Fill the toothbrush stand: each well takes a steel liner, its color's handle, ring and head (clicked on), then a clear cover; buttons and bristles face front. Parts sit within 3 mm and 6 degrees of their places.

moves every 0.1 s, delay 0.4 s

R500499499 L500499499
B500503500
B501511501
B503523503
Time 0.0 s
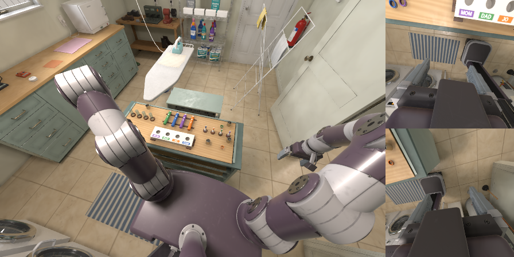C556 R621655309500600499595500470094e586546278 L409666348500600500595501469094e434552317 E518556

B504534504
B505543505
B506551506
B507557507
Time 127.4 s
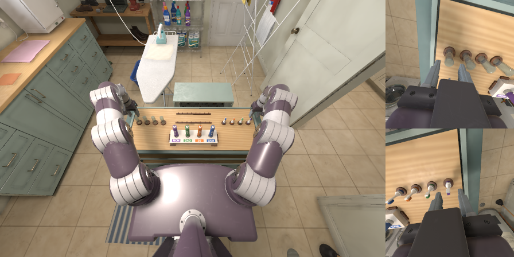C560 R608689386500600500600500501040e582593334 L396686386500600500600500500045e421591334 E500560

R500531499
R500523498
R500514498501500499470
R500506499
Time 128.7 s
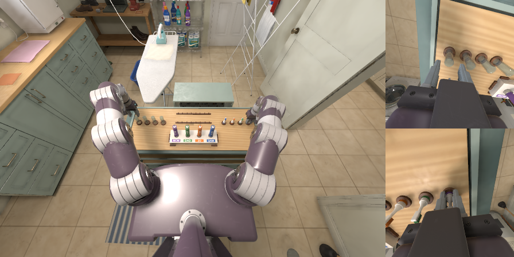C560 R607709385500600500600500501018e582609336 L396686386500600500600500500045e421591334 E500560

R465460491
R458470489
R452479488
R449484487
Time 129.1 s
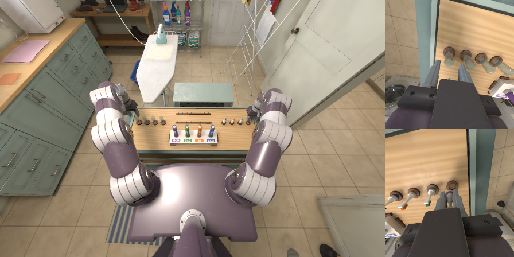C560 R605699384501600501600499501018e579595335 L396686386500600500600500500045e420591334 E500560

R448485487
R448485487
R448485486
R448485487
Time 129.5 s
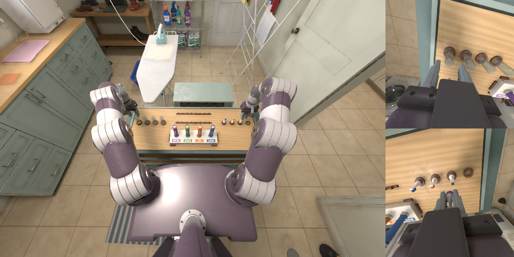C560 R586683380501600501600499501018e569578332 L396686386500600500600500500045e421591334 E500560

R448485487
R448485487
R448485487
R448485487
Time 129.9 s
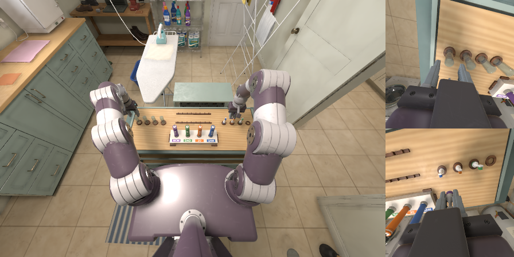C560 R566678376501600501600499501018e556568328 L396686386500600500600500500045e421591334 E500560

R449485487499500502500
R449485487
R449485487499500501500
R448485487
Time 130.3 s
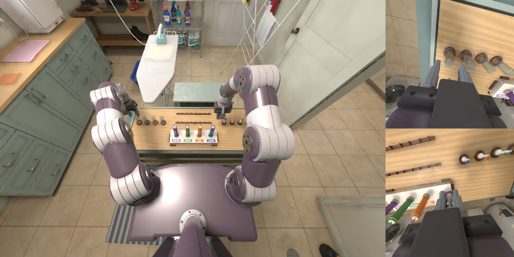C560 R541670370501600501600499501018e543561323 L396686386500600500600500500045e421591334 E500560

R448486487
R449486487
R449487487
R448488486
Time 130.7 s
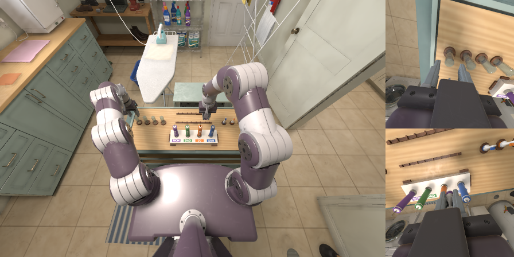C560 R518664365501600500600499501018e532557318 L396686386500600500600500500045e421591334 E500560

R449490486
R453497488
R461504490
R476510494
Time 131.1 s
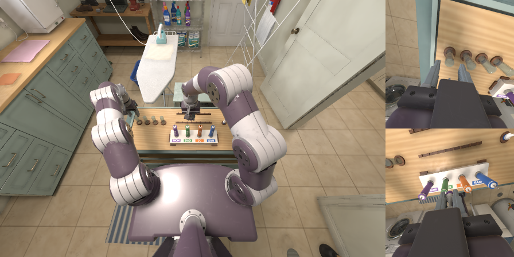C560 R496658360501600500600499501018e521556313 L396686386500600500600500500045e421591334 E500560

R489514496
R497510498
hold
hold
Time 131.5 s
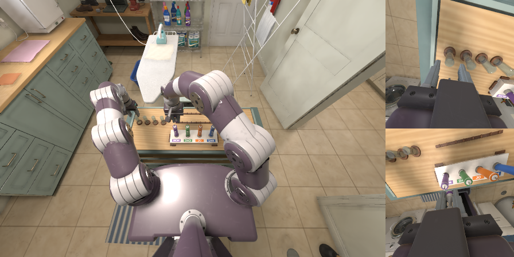C560 R476657355501600500600499501018e511559311 L397686386500600500600500500045e422591334 E500560

hold
hold
hold
hold
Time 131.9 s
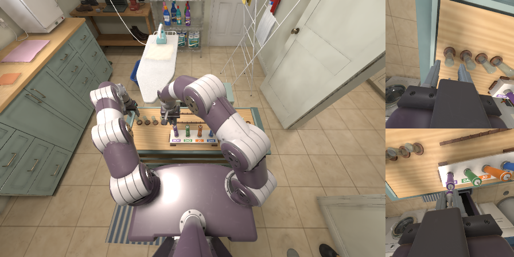C560 R472661354500600500600500501018e508562312 L397686386500600500600500500045e422591334 E500560

R502499499
hold
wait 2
R502500499
R502502499
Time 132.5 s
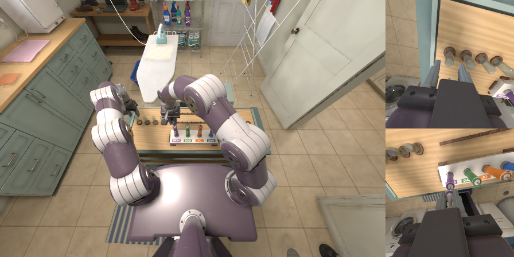C560 R472661354500600500600500501018e508562312 L397686386500600500600500500045e421591334 E500560

R502503499
R502504500
R502504500
R501504499
R501504499
R501504499
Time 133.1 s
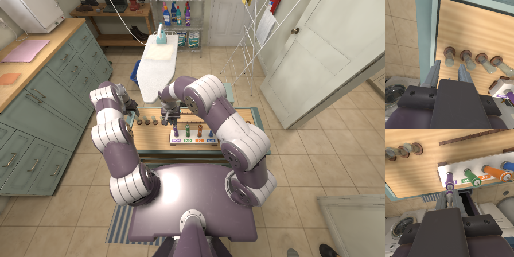C560 R473662354500600500600500501018e508562312 L397686386500600500600500500045e421591334 E500560

R501504499
R501504499
R501505499
R501505498
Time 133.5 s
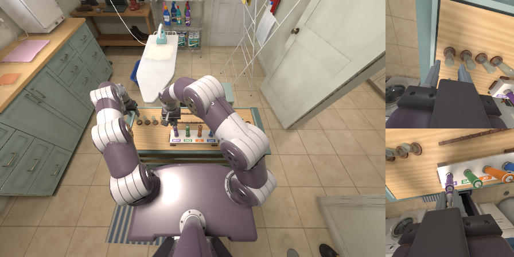C560 R473664355500600500600500501018e508564313 L397686386500600500600500500045e421591334 E500560

R502506498
R502506499
R501506499
R501507498
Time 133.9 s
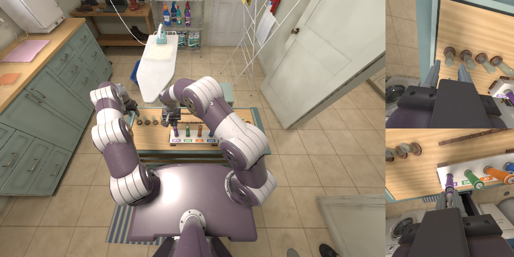C560 R473666355500600500600500501018e507565313 L397686386500600500600500500045e421591334 E500560

R502508498
R502509498
R502508499
hold
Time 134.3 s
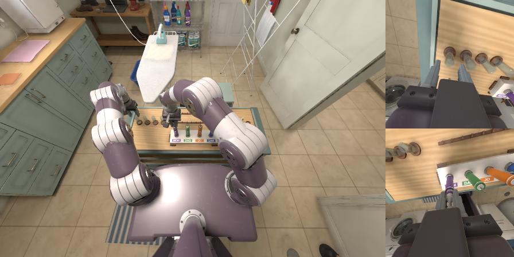C560 R473668355500600500600500501018e507566314 L397686386500600500600500500045e421591334 E500560

R502505498
hold
hold
R502502498 L501505500
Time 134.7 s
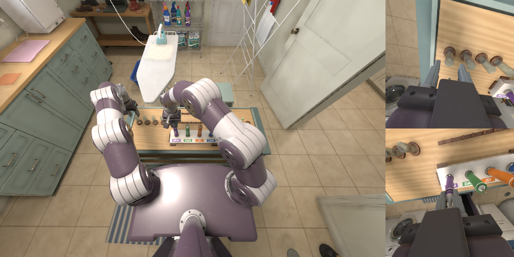C560 R473670355500600500600500501018e506567315 L396686386500600500600500500045e421591334 E500560

R502500498 L500512500
R501499499 L500520500
R501499499500500500521 L501526499
L501522499
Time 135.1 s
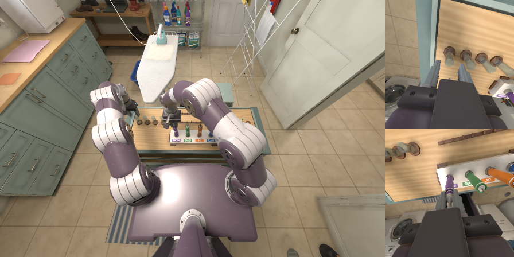C560 R473670355500600501600500501018e506567315 L396686386500600500600500500045e421591335 E500560

L501514499501500500475
L501506499
L501502499
hold
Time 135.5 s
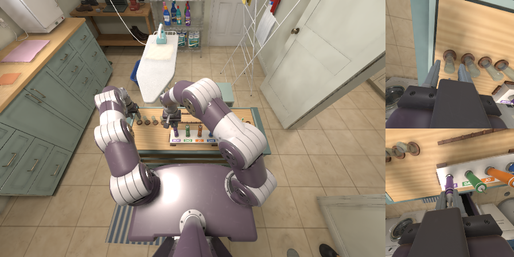C560 R473670355500600500600500501018e507567314 L396694386500600499600500500045e421598335 E500560

hold
L501501499500500500494
R501500499
R501495499 L501497499
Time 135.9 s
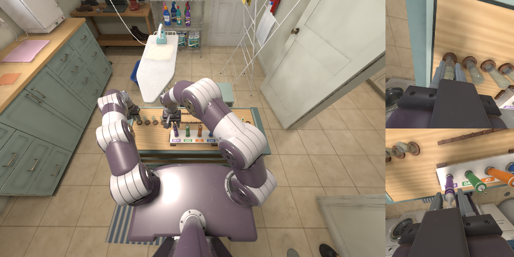C560 R473670355500600500600500501039e506567314 L396699387500600500600500500025e420601336 E500560

R501486499 L502490499
R501475499 L504477497
R501464498 L509465495
R502457498 L515458493
R504456499 L519456491
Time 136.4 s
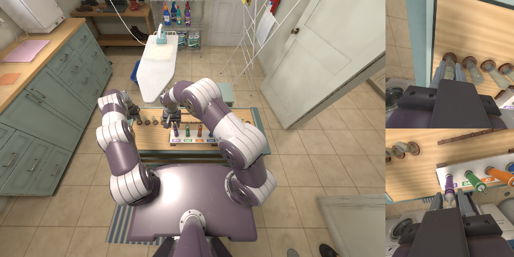C560 R473670355500600500600500501039e507566314 L396699387500600500600500500025e420601336 E500560

R514463502 L524458489
R529477507 L531462486
R542491510 L537466484
R550501512 L539467483
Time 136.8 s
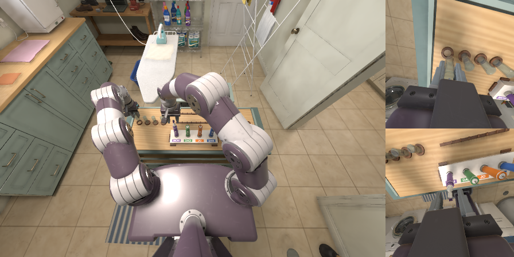C560 R473655355500600501600500501039e510559310 L400686385500600501600500500025e423588333 E500560

R552509512 L539468483
R552514512 L539468483
R551516512 L539468482
R552517512 L539469482
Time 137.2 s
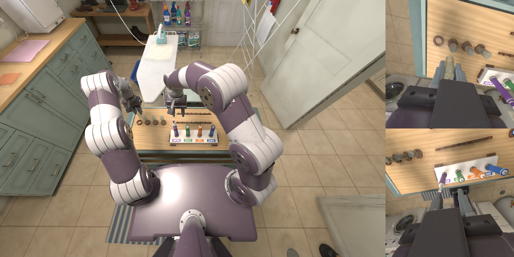C560 R484644358500600500600500501039e519552308 L412670380499600501600501500025e432570328 E500560

R552517513 L540469483
R552517512 L540468483
R552517512 L539468483
R552517512 L539468483
